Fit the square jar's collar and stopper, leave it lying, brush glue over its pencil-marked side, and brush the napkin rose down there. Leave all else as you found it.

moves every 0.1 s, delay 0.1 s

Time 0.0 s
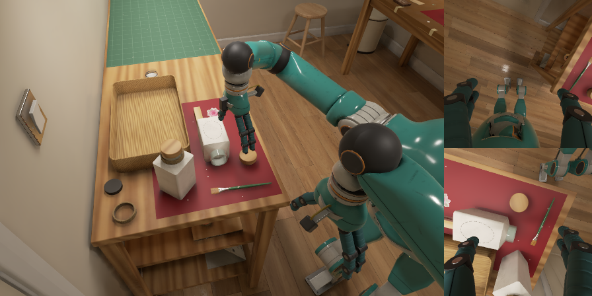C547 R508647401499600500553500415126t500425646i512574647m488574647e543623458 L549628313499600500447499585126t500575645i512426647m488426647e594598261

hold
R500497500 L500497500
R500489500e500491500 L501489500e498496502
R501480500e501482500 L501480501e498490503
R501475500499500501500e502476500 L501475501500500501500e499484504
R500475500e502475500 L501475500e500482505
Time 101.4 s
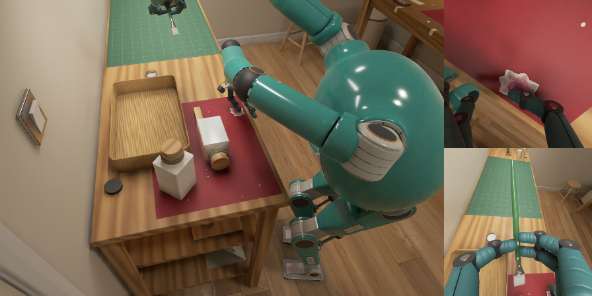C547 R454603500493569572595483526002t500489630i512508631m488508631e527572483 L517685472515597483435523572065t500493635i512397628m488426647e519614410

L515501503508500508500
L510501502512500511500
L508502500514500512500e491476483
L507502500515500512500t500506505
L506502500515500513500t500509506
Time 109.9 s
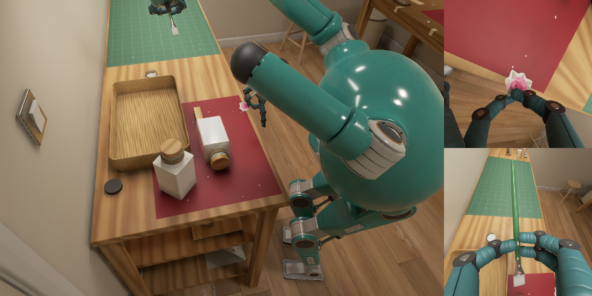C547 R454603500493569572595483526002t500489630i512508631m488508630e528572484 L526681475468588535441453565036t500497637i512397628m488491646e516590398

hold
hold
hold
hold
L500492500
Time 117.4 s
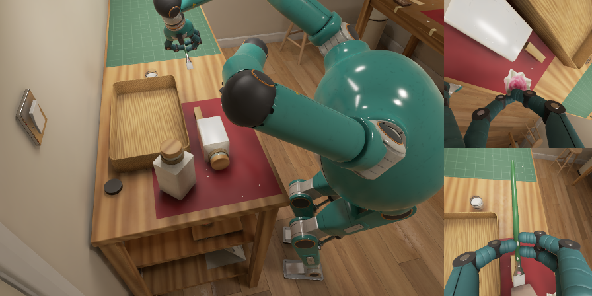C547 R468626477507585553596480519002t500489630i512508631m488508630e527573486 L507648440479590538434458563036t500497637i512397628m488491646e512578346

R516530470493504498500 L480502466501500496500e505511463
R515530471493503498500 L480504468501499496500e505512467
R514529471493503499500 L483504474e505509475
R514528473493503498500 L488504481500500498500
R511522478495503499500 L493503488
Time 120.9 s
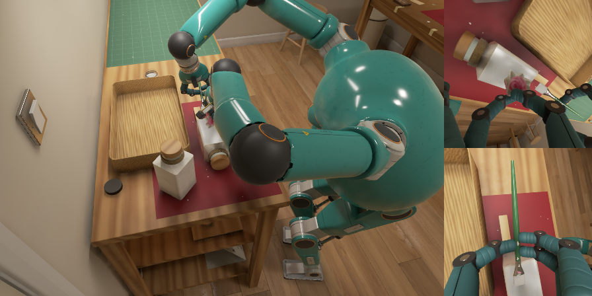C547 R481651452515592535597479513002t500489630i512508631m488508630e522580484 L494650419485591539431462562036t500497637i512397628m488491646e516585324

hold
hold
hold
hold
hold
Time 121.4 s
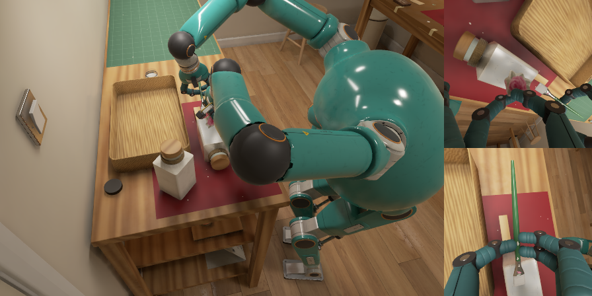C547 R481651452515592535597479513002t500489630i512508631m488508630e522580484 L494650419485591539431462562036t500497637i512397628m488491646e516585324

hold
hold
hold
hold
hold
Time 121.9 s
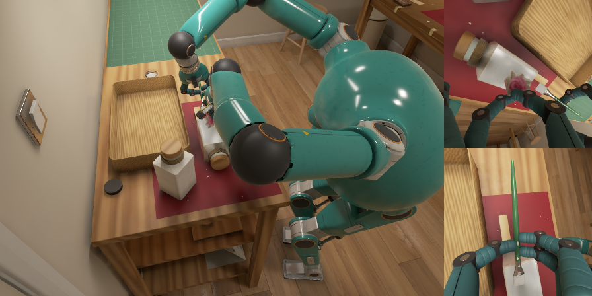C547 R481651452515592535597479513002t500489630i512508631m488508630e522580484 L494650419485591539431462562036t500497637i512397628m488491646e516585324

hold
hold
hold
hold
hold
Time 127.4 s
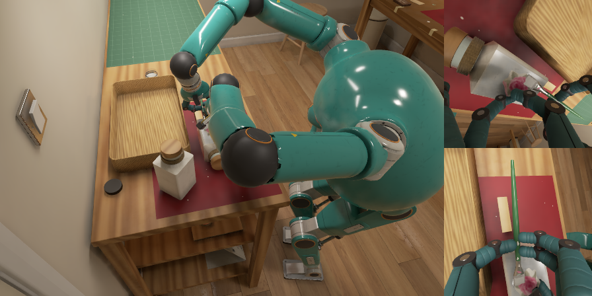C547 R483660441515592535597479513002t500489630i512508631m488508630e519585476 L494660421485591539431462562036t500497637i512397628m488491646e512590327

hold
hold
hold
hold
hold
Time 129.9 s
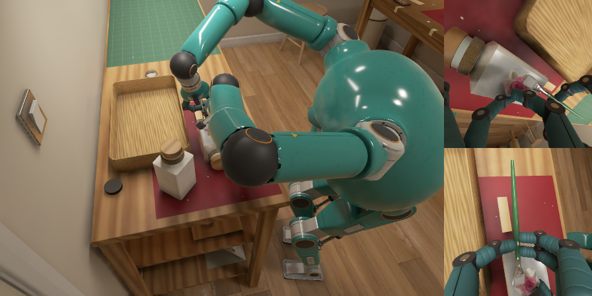C547 R483660441515592535597479513002t500489630i512508631m488508630e519585476 L494660421485591539431462562036t500497637i512397628m488491646e512590327

hold
hold
hold
hold
hold
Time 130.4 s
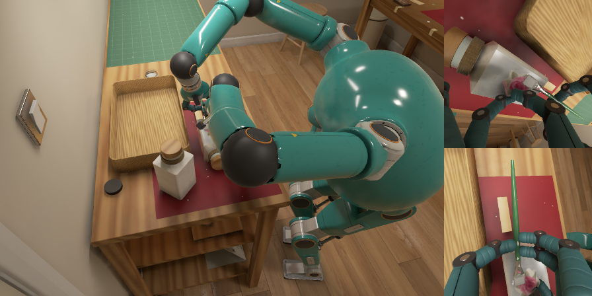C547 R483660441515592535597479513002t500489630i512508631m488508630e519585476 L494660421485591539431462562036t500497637i512397628m488491646e512590327

hold
hold
hold
hold
hold
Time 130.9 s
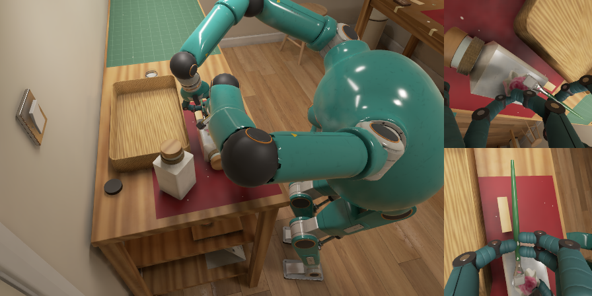C547 R483660441515592535597479513002t500489630i512508631m488508630e519585476 L494660421485591539431462562036t500497637i512397628m488491646e512590327

hold
hold
hold
hold
Lt500504502m500497501
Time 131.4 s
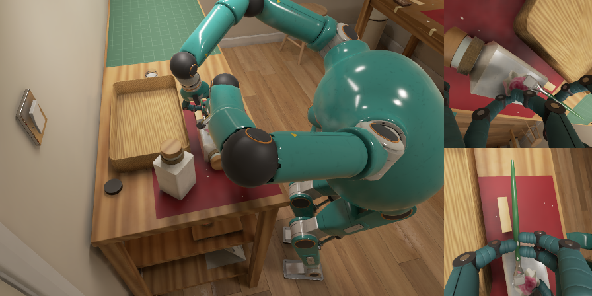C547 R483660441515592535597479513002t500489630i512508631m488508630e519585476 L494660421485591539431462562036t500497637i512397628m488491646e512590327

hold
hold
hold
hold
Lt500501500
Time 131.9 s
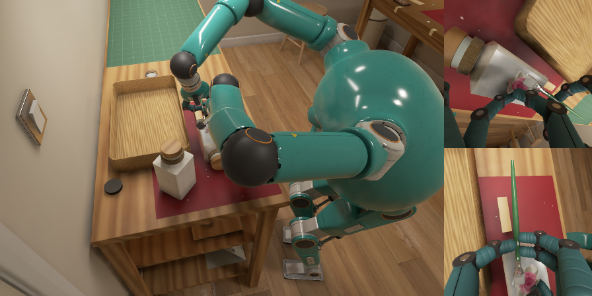C547 R483660441515592535597479513002t500489630i512508631m488508630e519585476 L494660421485591539431462562041t500501639i512397628m488489647e512590327

Lt500501501
Lt500502502
hold
hold
R500501500 Lt500502502
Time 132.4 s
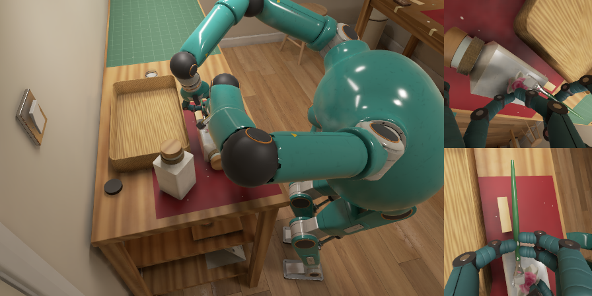C547 R483660441515592535597479513002t500489630i512508631m488508630e519585476 L494660421485591539431462562043t500503641i512397628m488489647e512590327

Lt500502502
R500501500 L503498500t500502502
R500501500 L506495500
L509490499t500501501e505491498
Re501497498 L511484497e508488495
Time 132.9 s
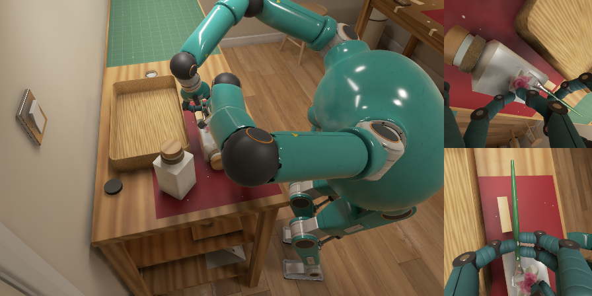C547 R483660441515592535597479513002t500489630i512508631m488508630e519585476 L495660421485591539431462562046t500506643i512397628m488489647e513589326

L513478493t500501501
L513474488
R500501500 L509472477500501501500
R500501500 L504471466499502502500
L501471459499503502500
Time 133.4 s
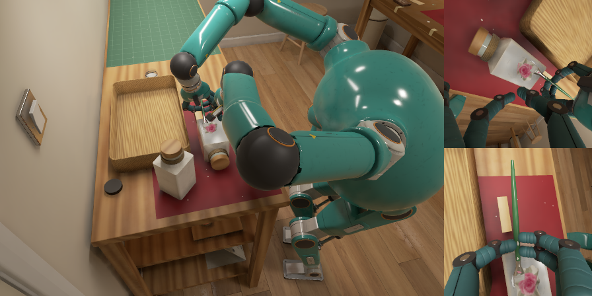C547 R483660441515592535597479513002t500489630i512508631m488508630e519585476 L501648415484591539432461562047t500507645i512397628m488489647e519584319

L499472457499503503500
L497474455499503503500e534503463
L495475454499503503500
L493477454499503503500
L492479453499503503500
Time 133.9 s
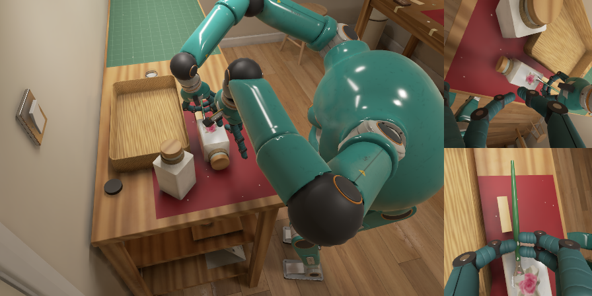C547 R483660441515592535597479513002t500489630i512508631m488508630e519585476 L501633392481590539437458566047t500507645i512397628m488489647e537585299

L490482452499503503500
L488484452499502504500
L487486452499502504500
L486488452499503503500
L484490452499503503500
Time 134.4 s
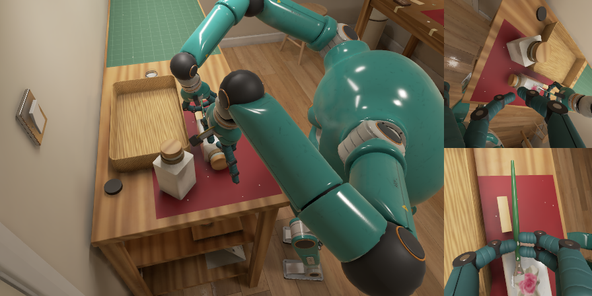C547 R483660441515592535597479513002t500489630i512508631m488508630e519585476 L495623366476589539444455569047t500507645i512397628m488489647e553592287

L483491454499502504500
L486494463499502503500
L491497474
L494498486499501501500
L497499493
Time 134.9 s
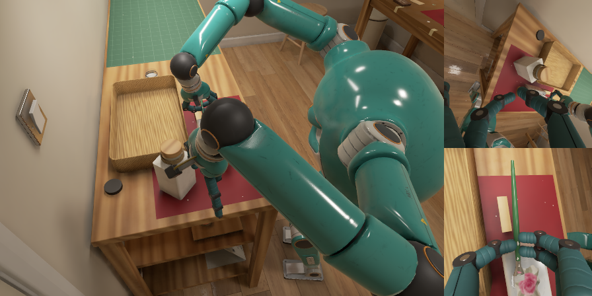C547 R483660441515592535597479513002t500489630i512508631m488508630e519585476 L488619345474588539449453572047t500507645i512397628m488489647e560596283

L499499497500500501500
hold
hold
hold
hold
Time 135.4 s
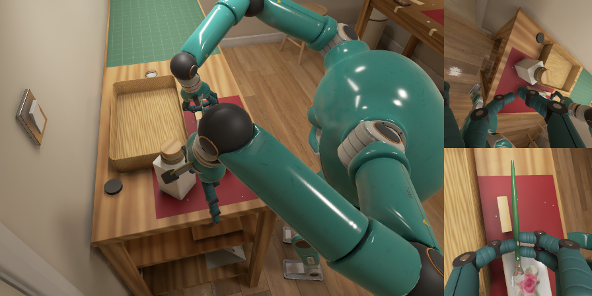C547 R483660441515592535597479513002t500489630i512508631m488508630e519585476 L488619342473588539450453573047t500507645i512397628m488489647e561596283

R500497500 Lt500525501i500558521m500479500
R500493500501500500500 Lt500533501i500558520m500472500
R501488498504498501500 Lt500538500i500540511m500466499
R502486495507496502500 Lt500533499i500505500m500469499
R503485492511494504500 Lt500527499i500486499m500470499
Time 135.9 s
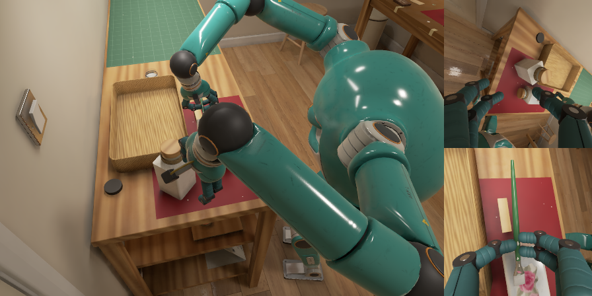C547 R483658441514592537597479514002t500489630i512508631m488508631e520584475 L488619343473588539450453573065t500538646i512448648m488464647e561596283

R504485491513493504500 Lt500521500i500483499m500479500
R504485490514492504500 Li500487499m500485499
R504486491515492504500 Lt500508500
R504488492512493504500 Lt500505499
R502491494509495503500
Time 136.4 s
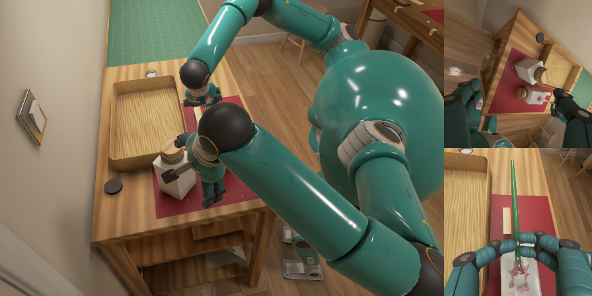C547 R485649437502581559596482522002t500489630i512508631m488508631e523579462 L488619343473588539450453573122t500569646i512430647m488431647e561596283

R501494497506497502500 Lt500501500
R501497498
R501499499501499500500
hold
R500499500501500500500
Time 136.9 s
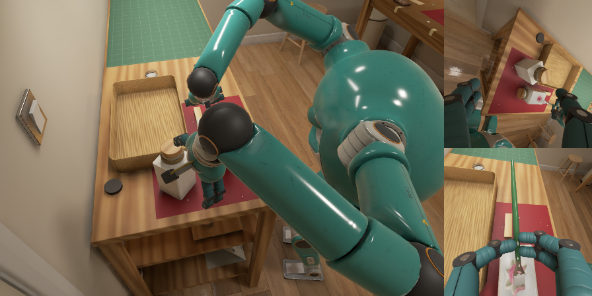C547 R485646435496575566595483526002t500489630i512508631m488508631e525578457 L488619343473588539450453573125t500572646i512430647m488430646e561596283

hold
R500500499
hold
hold
hold
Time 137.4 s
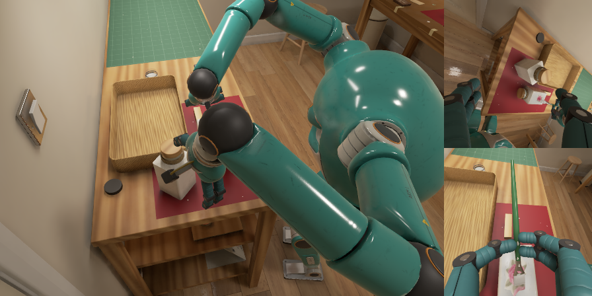C547 R485646435495574567595483525002t500489630i512508631m488508631e525578456 L488619343473588539450453573125t500572646i512430646m488430646e561596283

R501505496
R503509492500499500500
R503511491
R503510493
R502509496
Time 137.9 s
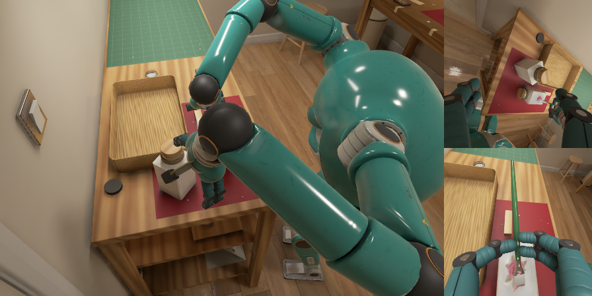C547 R486649432495574567595483526002t500489630i512508631m488508631e525580454 L488619343473588539450453573125t500572646i512430646m488430646e561596283

R501509497
R500508498
R500506499
R500503500
R501502499
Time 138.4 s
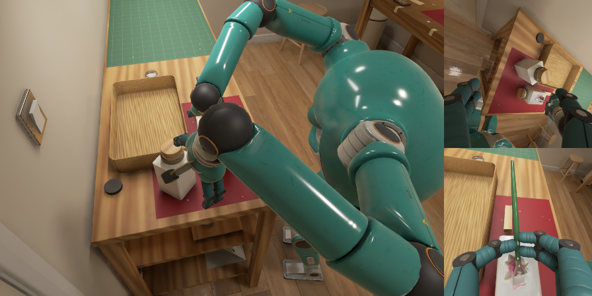C547 R487653431495574567595483526002t500489630i512508631m488508630e524582452 L488619343473588539450453573125t500572646i512430647m488430646e561596283

hold
hold
R500501500
hold
hold
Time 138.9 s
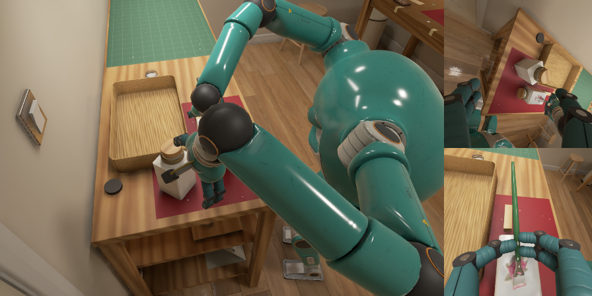C547 R487654431495575566595483526002t500489630i512508631m488508630e524583452 L488619343473588539450453573125t500572646i512430646m488430646e561596283

hold
hold
hold
hold
hold
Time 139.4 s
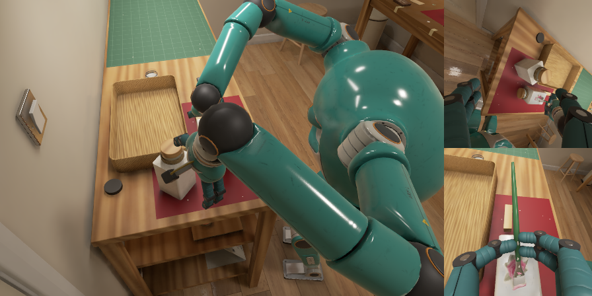C547 R487654431495575566595483526002t500489630i512509631m488508630e524583452 L488619343473588539450453573125t500572646i512430646m488430646e561596283

R499501505
R498501510
R497500512
R496500512
R497500512
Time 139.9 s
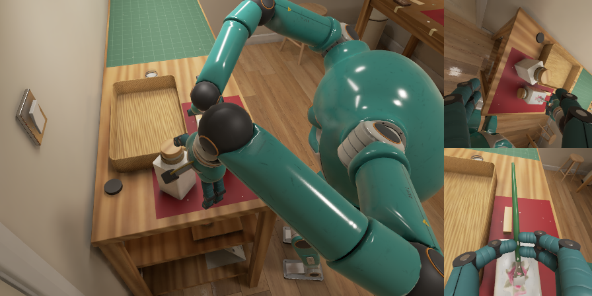C547 R486654434495575566595483526002t500489630i512509631m488508630e523582455 L488619343473588539450453573125t500572646i512430647m488430646e561596283

R497501512
R497500512
R497501512
R497501511e501496506
R498501509
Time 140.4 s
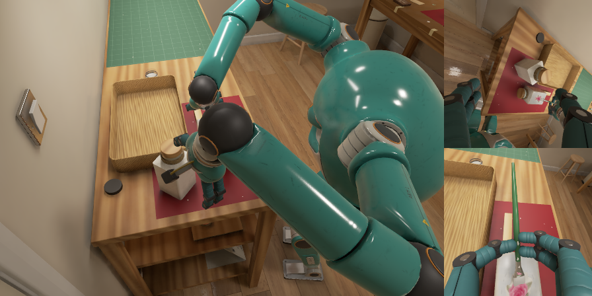C547 R485654440495575566595483526002t500489630i512509631m488508630e523581460 L488619343473588539450453573125t500572646i512430646m488430646e561596283

R499500506
R499500504
hold
hold
R500500501
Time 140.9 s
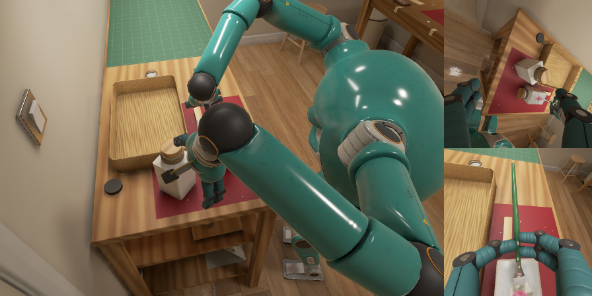C547 R484654443495575566595483526002t500489630i512509631m488508630e523580462 L488619343473588539450453573125t500572646i512430646m488430646e561596283

hold
hold
hold
R501492500502500500500
R503485498504499500500
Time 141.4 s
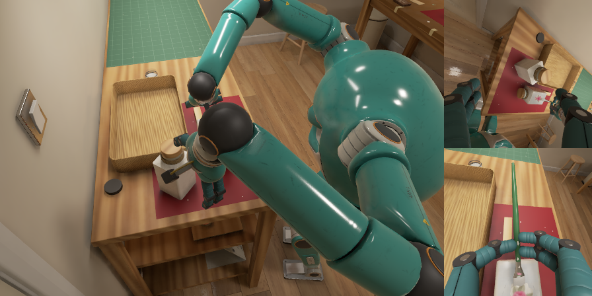C547 R484654443495575566595483526002t500489630i512509631m488508630e523580462 L488619343473588539450453573125t500572646i512430646m488430646e561596283

R508487487504499501500
R513494477
R514501474
R511506479
R506510488
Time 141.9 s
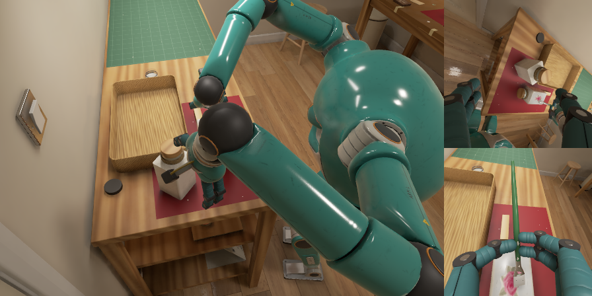C547 R489650436494571570595483526002t500489630i512509631m488508631e525578455 L488619343473588539450453573125t500572646i512430646m488430646e561596283

R503512496
R500508504
R499503509
R499501512
R498501513
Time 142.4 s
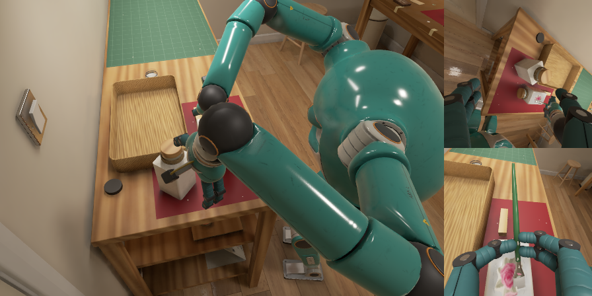C547 R490654434494572570595483526002t500489630i512509631m488508630e524580454 L488619343473588539450453573125t500572646i512430646m488430646e561596283

R498501513i500487492
R498501513
R497501512
R496500512
R495501512
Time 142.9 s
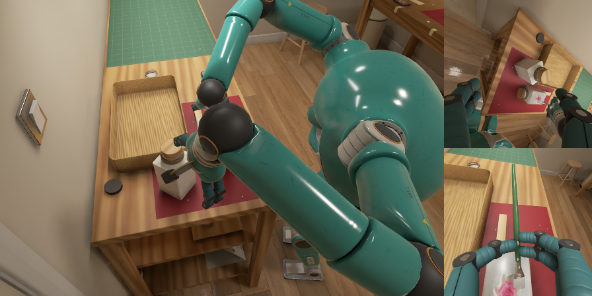C547 R489654441494572569595483526002t500489630i512509631m488508630e524579459 L488619343473588539450453573125t500572646i512430647m488430646e561596283

R495500512
R495495511
R495489508
R495488495
R493491480e502502481
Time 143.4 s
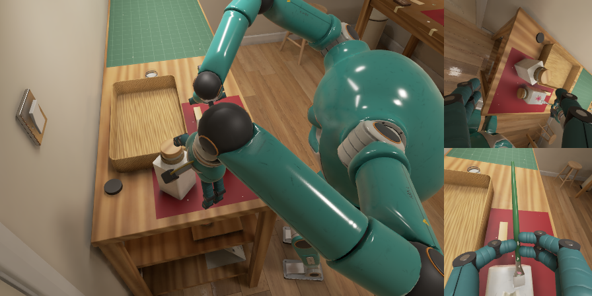C547 R486652447494572570595483526002t500489630i512509631m488508631e524577464 L488619343473588539450453573125t500572646i512430647m488430646e561596283

R492495470e501508471
R492499468
R494505474
R495508482
R497511490
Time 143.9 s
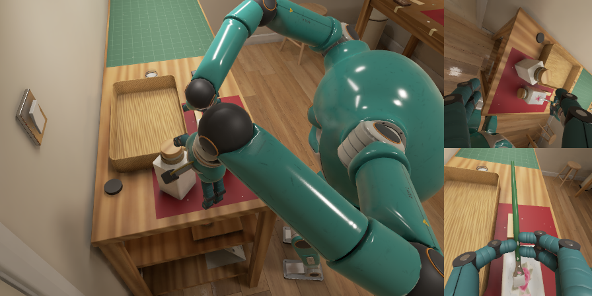C547 R483650433494571570595482526002t500489630i512508631m488508631e524582451 L488619342473588539450453573125t500572646i512430646m488430646e561596283

R499511497
R498508504
R497504509
R496501512
R496500513
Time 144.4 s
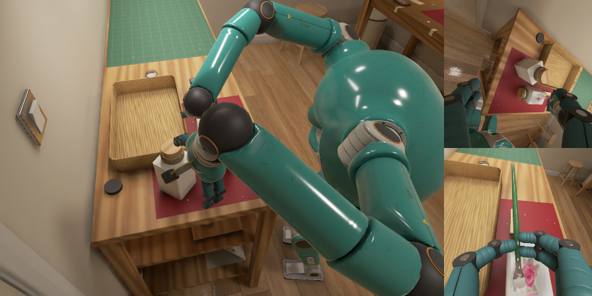C547 R481654432494572570595482526002t500489630i512509631m488508630e523585450 L488619343473588539450453573125t500572646i512430646m488430646e561596283

R497501513
R498501514
R499501514
R499500514
R500500514
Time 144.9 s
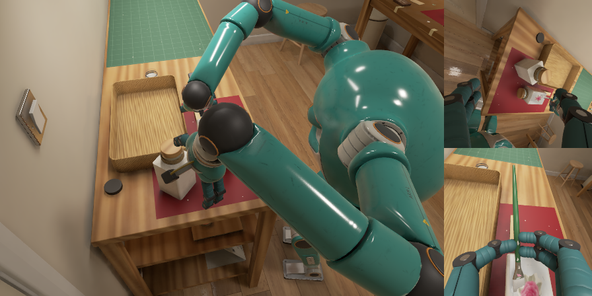C547 R480654439494572569595483526002t500489630i512509631m488508630e522584456 L488619343473588539450453573125t500572646i512430647m488430646e561596283

R500499513t500516488i500486491m500490495
R501492511
R502483508
R504480503 L500500500
R505481499
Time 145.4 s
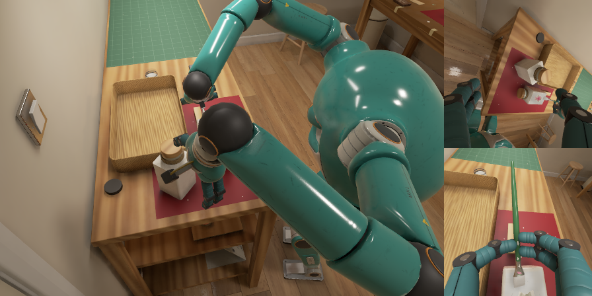C547 R480651446494572570595483526002t500489630i512508631m488508631e523580461 L488619343473588539450453573125t500572646i512430647m488430646e561596283

R504487498
R502493498
R501497499
hold
hold
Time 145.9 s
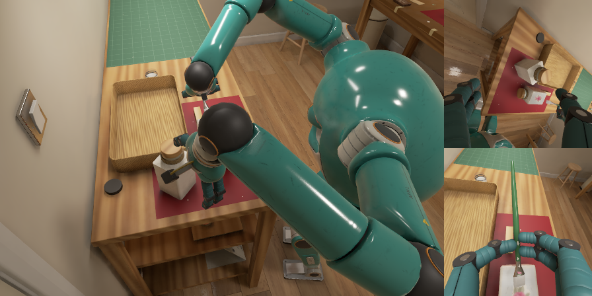C547 R482645445494571570595483526002t500489630i512508631m488508631e525576462 L488619343473588539450453573125t500572646i512430646m488430646e561596283

R500500500
hold
hold
R503503490
R506507479499501500500
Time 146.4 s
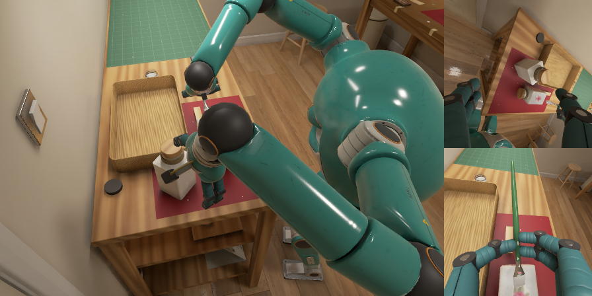C547 R482645445494571570595483526002t500489630i512508631m488508631e525576462 L488619343473588539450453573125t500572646i512430646m488430646e561596283

R507510472e501507478
R507510471499500500500
R506511476499500500500
R505512483
R503513491499500500500
